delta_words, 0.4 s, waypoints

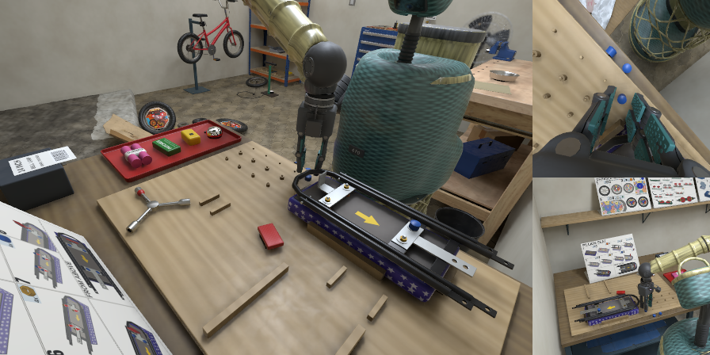R 124 352 589, 1 100 0, 96 0 -28, 29. Camera 415, 3 56 83, 100 -5 0

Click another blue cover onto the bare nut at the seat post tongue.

R right 1 down 25 near 2
